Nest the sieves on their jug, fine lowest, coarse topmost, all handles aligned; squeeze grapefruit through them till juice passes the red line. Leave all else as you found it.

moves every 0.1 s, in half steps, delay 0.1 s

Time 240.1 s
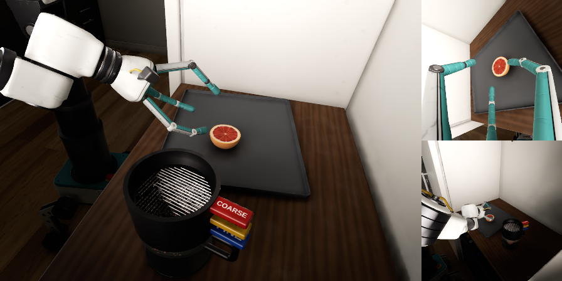C539 R499578374577556529448583480087t500450699i543525700m457525699e380491311

hold
hold
hold
hold
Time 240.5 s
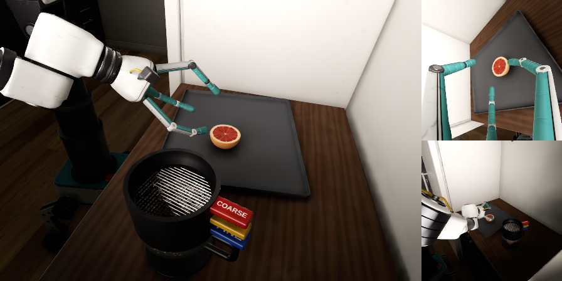C539 R499578374577556529448583480087t500450699i543525700m457525699e380491311

hold
hold
hold
hold
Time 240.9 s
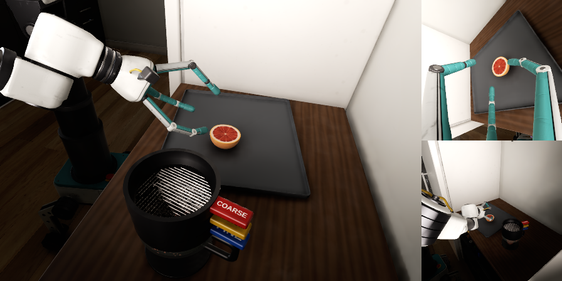C539 R499578374577556529448583480087t500450699i543525700m457525699e380491311

hold
hold
hold
hold
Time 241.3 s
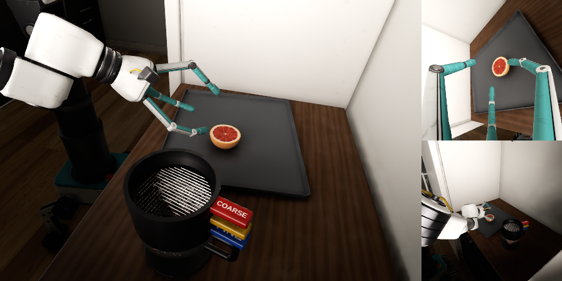C539 R499578374577556529448583480087t500450699i543525700m457525699e380491311

hold
hold
hold
hold
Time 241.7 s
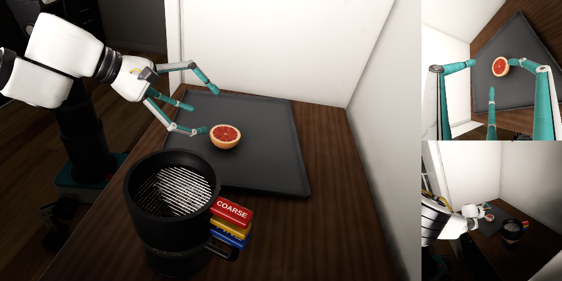C539 R499578374577556529448583480087t500450699i543525700m457525699e380491311

hold
hold
hold
hold
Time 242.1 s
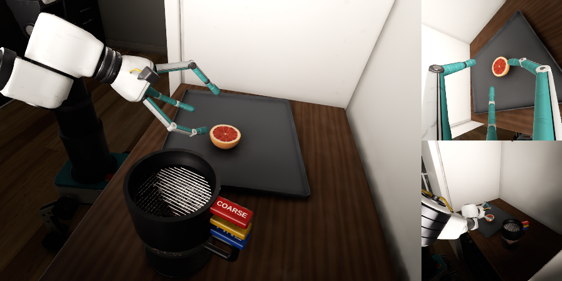C539 R499578374577556529448583480087t500450699i543525700m457525699e380491311

hold
hold
hold
hold
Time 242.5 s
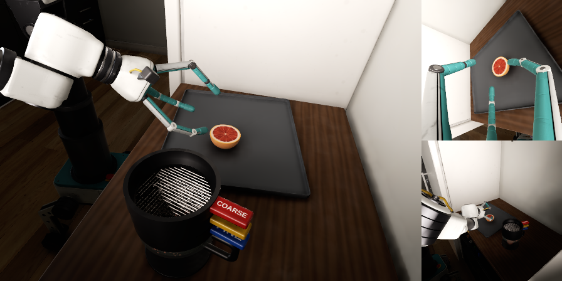C539 R499578374577556529448583480087t500450699i543525700m457525699e380491311

hold
hold
hold
hold
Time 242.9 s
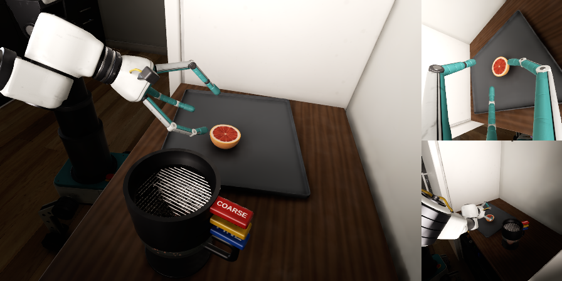C539 R499578374577556529448583480087t500450699i543525700m457525699e380491311

hold
hold
hold
hold
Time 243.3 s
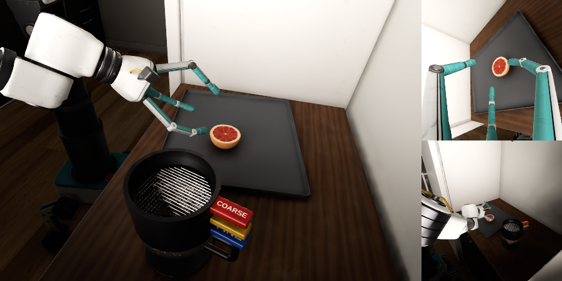C539 R499578374577556529448583480087t500450699i543525700m457525699e380491311

hold
hold
hold
hold
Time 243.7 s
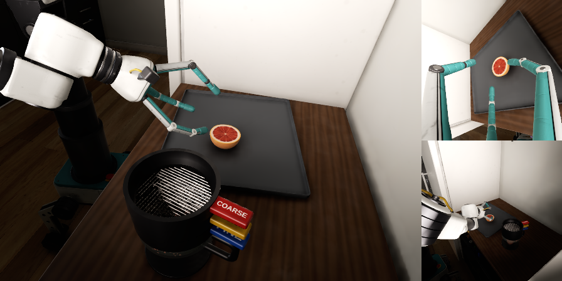C539 R499578374577556529448583480087t500450699i543525700m457525699e380491311

hold
hold
hold
hold
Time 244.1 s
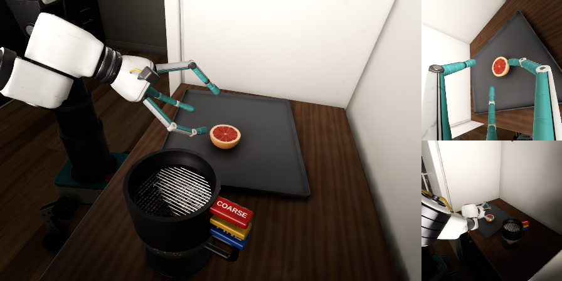C539 R499578374577556529448583480087t500450699i543525700m457525699e380491311

hold
hold
hold
hold
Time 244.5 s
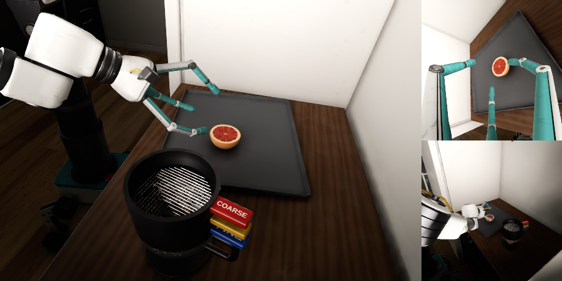C539 R499578374577556529448583480087t500450699i543525700m457525699e380491311

hold
hold
hold
R497504506t500506500i495497500m505497500
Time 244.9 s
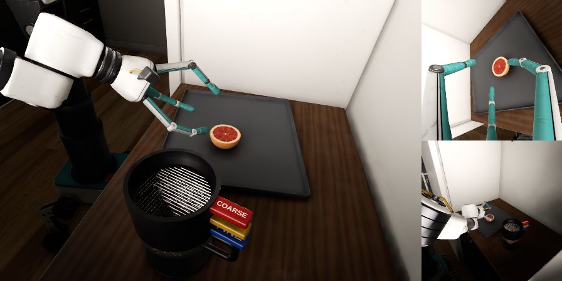C539 R499578374577556529448583480087t500450699i543525700m457525699e380491311

R491514505t500511500i490495500m510494500
R485534504500502498500t500512500i489494500m510494500
R483550504502502496500t500503500i496498500m504498500
R485564504502502496500t500507499i491495498m509495499
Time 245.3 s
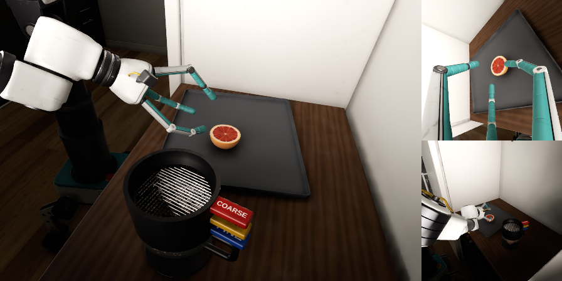C539 R498580374578556529448583480066t500461699i534520700m466520699e380491311

R489568505503502494500t500501500i499499500m501499500
R493558505t500505499i494497499m505497499
R497542506t500499501i502501501m498501501
R499522506
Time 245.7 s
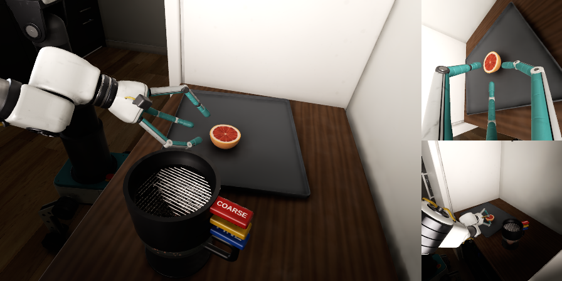C539 R496591374580553529450585482056t500465699i529517699m470517699e380499311

R499510506
hold
hold
hold
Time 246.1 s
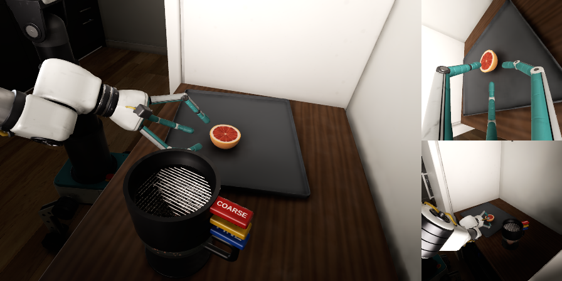C539 R496594374580553529450585482058t500464700i530518700m469518700e380502312

hold
hold
hold
R501494510
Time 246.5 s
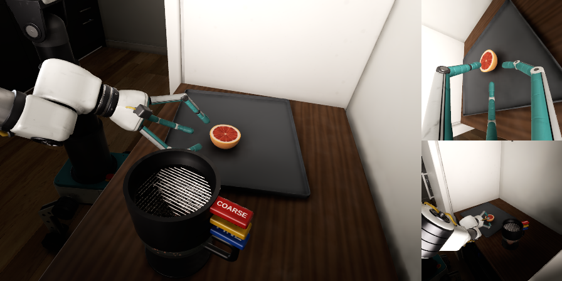C539 R496594374580553529450585482058t500464700i530518700m469518700e380502312

R503494510
hold
hold
hold
